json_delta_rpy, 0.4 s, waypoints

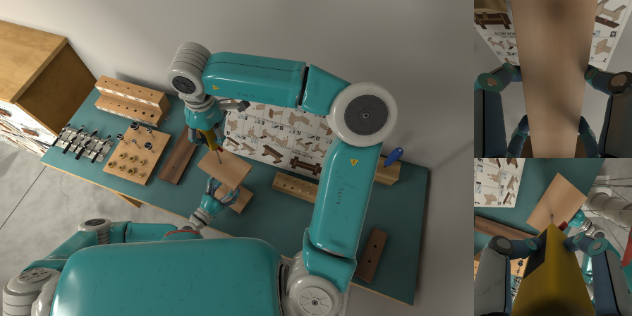R 378 -77 453, 0 0 -100, -68 74 0, 34, tips 0 -25 121, 24 0 122, 0 23 122, -24 0 122. L 368 -93 139, 79 -62 0, 44 56 -71, 79, tips 0 47 123, 45 0 122, 0 -45 122, -48 0 122. Base. Camera 28 -166 1025, 44 4 -90, -4 -100 -7

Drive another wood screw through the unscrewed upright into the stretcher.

{"right": {"position": {"x": -0.6, "y": -0.8, "z": -11.8}, "rotation": {"roll": 0.0, "pitch": 0.1, "yaw": 0.0}, "grip": 0.15, "thumb": {"thumb_x": 0.0, "thumb_y": 39.0, "thumb_z": -31.1}, "index": {"index_x": -48.1, "index_y": 0.0, "index_z": -48.3}, "middle": {"middle_x": 0.0, "middle_y": -47.0, "middle_z": -50.1}, "ring": {"ring_x": 48.0, "ring_y": 4.0, "ring_z": -48.9}}, "left": {"position": {"x": 0.2, "y": -0.3, "z": 0.5}, "rotation": {"roll": 0.2, "pitch": 0.0, "yaw": 0.0}, "grip": 0.51, "thumb": {"thumb_x": 0.0, "thumb_y": -40.0, "thumb_z": -13.0}, "index": {"index_x": -60.0, "index_y": -8.0, "index_z": -39.0}, "middle": {"middle_x": 7.0, "middle_y": 59.8, "middle_z": -38.0}, "ring": {"ring_x": 53.0, "ring_y": -5.0, "ring_z": -25.9}}}
